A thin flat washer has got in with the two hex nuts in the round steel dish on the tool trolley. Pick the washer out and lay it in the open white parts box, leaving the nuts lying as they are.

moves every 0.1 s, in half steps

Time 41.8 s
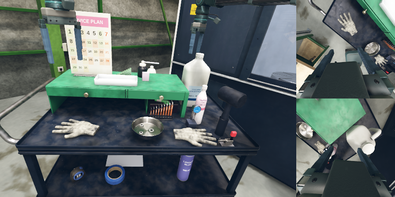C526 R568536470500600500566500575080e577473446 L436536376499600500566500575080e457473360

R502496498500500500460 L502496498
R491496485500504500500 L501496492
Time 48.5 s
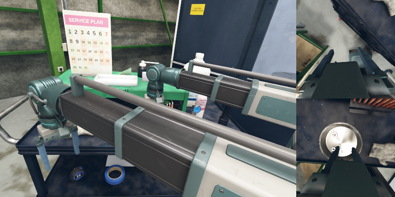C526 R513609399500600500600500507040e534546384 L439609340499600500566500575080e462546328

hold
R502498500500498500500
R500498498500492500500
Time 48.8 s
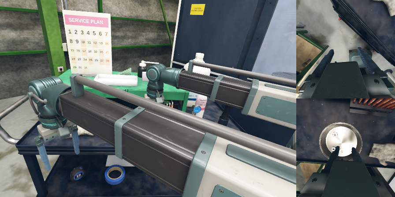C526 R513609399500600500600500508040e534546384 L439609341499600500566500575080e462546328

R499498494500484500500
R499498492500474500500
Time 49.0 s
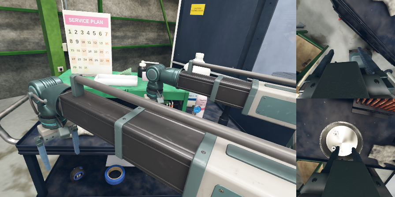C526 R513609398500600500599500515040e534546384 L439609341499600500566500575080e462546328

R499498492500468500500
R499498490500466500500
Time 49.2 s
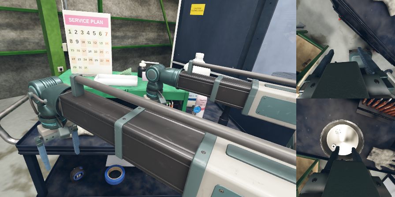C526 R513609397500600500596500527040e534546383 L439609341499600500566500575080e462546328

R499498490500466500500
R499498490500466500500
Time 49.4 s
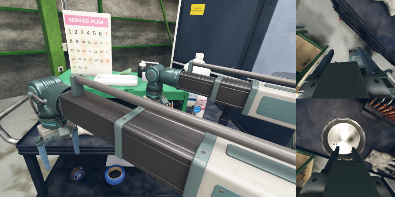C526 R513609396500600500593500536040e534546382 L439609341499600500566500575080e462546328

R497498490500466500500
R497498490500466500500
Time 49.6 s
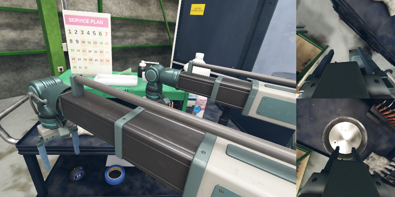C526 R512609395501600500586499551040e533546381 L439609341499600500566500575080e462546328

R499498492500466500500
R499498492500470500500
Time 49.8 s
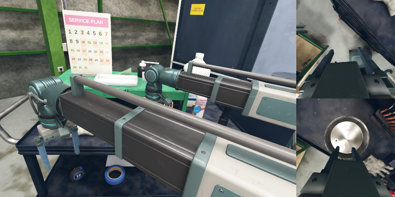C526 R512609395501600500581499559040e533546381 L439609341499600500566500575080e462546328

R499498494500476500500
R500498496500484500500
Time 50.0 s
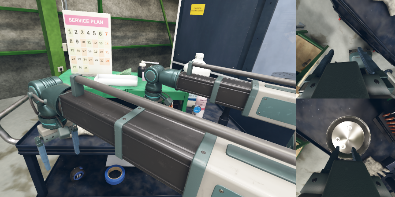C526 R512609394501600500574499567040e533546380 L439609341499600500566500575080e462546328

R502498496500490502500
hold
